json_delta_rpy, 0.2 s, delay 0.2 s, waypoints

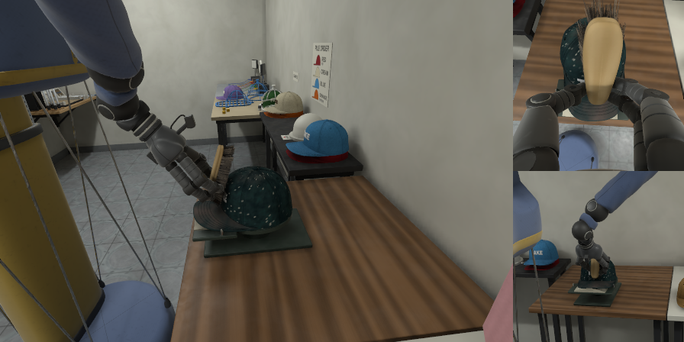R 569 -148 167, 61 14 -78, 17 -98 -4, 31, tips 0 -27 176, 15 27 177, -15 27 178. Base. Camera 723 -715 469, -7 90 -42, 100 7 -3

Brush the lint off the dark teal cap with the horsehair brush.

{"arm": {"position": {"x": 4.0, "y": -2.3, "z": 0.7}, "rotation": {"roll": 1.5, "pitch": -0.2, "yaw": 2.5}, "grip": 0.11, "thumb": {"thumb_x": 0.0, "thumb_y": 29.5, "thumb_z": -12.6}, "index": {"index_x": 0.0, "index_y": -23.2, "index_z": -7.8}, "middle": {"middle_x": 0.0, "middle_y": -21.5, "middle_z": -7.4}}, "base": {"forward": -0.2, "left": 0.0, "turn_left": 0.0}}
